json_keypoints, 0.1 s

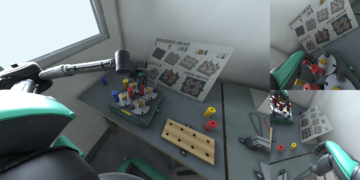R 537 -259 220, -1 0 -100, 70 71 -1, 37, tips 15 21 124, 24 73 125, 6 73 125, -10 40 66, -21 39 59. L 450 216 125, -1 0 -100, -100 -6 1, 23, tips 15 -27 124, 24 -65 126, 6 -66 125, -10 -43 56, -22 -42 51. Base. Head 31 38. Camera 142 45 467, 57 41 -72, 51 -86 -8
{"right": {"points": [537.7, -258.6, 339.8, 517.0, -279.2, 220.0, 557.1, -238.7, 219.6], "thumb": [15.3, 20.8, 123.9], "index": [23.6, 72.8, 125.1], "middle": [6.3, 73.1, 125.1], "ring": [-9.8, 40.3, 65.8], "little": [-21.5, 39.1, 59.4]}, "left": {"points": [451.0, 216.9, 245.2, 428.7, 215.2, 125.3, 471.7, 217.8, 125.0], "thumb": [14.7, -27.5, 123.9], "index": [23.9, -64.9, 125.5], "middle": [5.6, -66.3, 125.4], "ring": [-10.0, -42.7, 56.0], "little": [-21.7, -41.6, 51.1]}, "base": [0.0, 0.0, 0.000], "head": [0.541, 0.664]}

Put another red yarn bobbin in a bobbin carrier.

{"right": {"points": [538.0, -258.5, 339.9, 517.1, -279.2, 220.1, 557.4, -238.5, 219.7], "thumb": [15.4, 20.6, 124.0], "middle": [6.3, 73.1, 125.0], "ring": [-9.9, 40.4, 65.5], "little": [-21.2, 39.3, 59.2]}, "left": {"points": [450.8, 216.8, 245.0, 435.9, 215.5, 125.1, 464.1, 217.2, 124.9], "thumb": [15.7, -36.5, 121.9], "index": [22.9, -59.9, 124.5], "middle": [5.6, -61.3, 123.4], "ring": [-10.1, -43.0, 55.8], "little": [-21.1, -40.8, 51.3]}}
